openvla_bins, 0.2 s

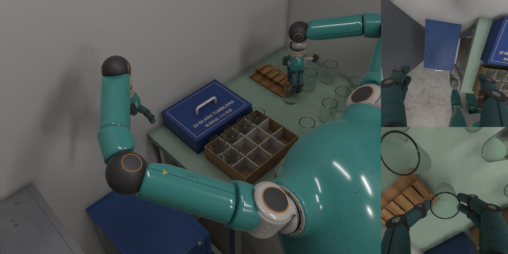R 389 -161 1628, 8 70 71, 10 71 -70, 48, tips 0 -33 145, 12 32 147, -12 33 147. L -168 18 1248, 8 69 72, 70 -55 45, 126, tips 0 75 145, 12 -74 147, -12 -74 147. Base. Camera 1968, -8 -69 -72

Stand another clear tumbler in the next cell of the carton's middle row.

128 126 126 128 128 128 66 128 128 128 128 128 128 128 128 128 128 128 128 128 128 128 255 128 128 128 128 128 128 128 128 128 128 128 128
